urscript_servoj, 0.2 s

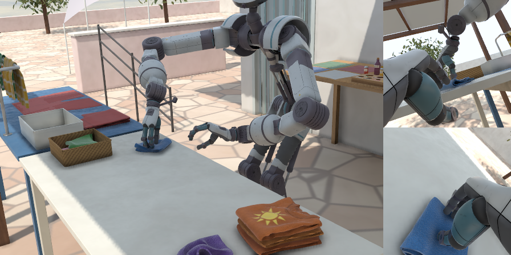R joints 110 34 -107 100 53 -39 46, 751 18 34, 2 2 -100, 78 63 3, 40, tips 21 28 153, 29 89 154, 5 89 154. L joints 67 51 -105 123 -71 -72 126, 535 51 1, 75 -40 -52, -56 1 -83, 56, tips 21 -20 153, 30 -96 154, 6 -96 154. Torso joints 453. Base. Camera 1637 1887 747, -48 -82 -30, -85 52 -5
servoj([1.9181, 0.5881, -1.8689, 1.7370, 0.9276, -0.6868, 0.8088]) # right
rq_move(169) # right
set_thumb([0.021, 0.028, 0.153]) # right
set_index([0.029, 0.089, 0.154]) # right
set_middle([0.005, 0.089, 0.154]) # right
servoj([1.1760, 0.8889, -1.8317, 2.1434, -1.2350, -1.2617, 2.2066]) # left
rq_move(135) # left
set_thumb([0.021, -0.020, 0.153]) # left
set_index([0.030, -0.096, 0.154]) # left
set_middle([0.006, -0.096, 0.154]) # left
set_torso([0.453])
set_base([0.000, 0.000, 0.0000])

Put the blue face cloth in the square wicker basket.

servoj([1.8767, 0.5922, -1.8225, 1.7881, 0.7994, -0.8238, 1.0134]) # right
rq_move(166) # right
set_thumb([0.023, 0.026, 0.154]) # right
set_middle([0.006, 0.089, 0.154]) # right
rq_move(134) # left
set_thumb([0.021, -0.019, 0.153]) # left
set_index([0.030, -0.097, 0.154]) # left
set_middle([0.006, -0.097, 0.154]) # left
set_base([0.000, 0.000, -0.0002])
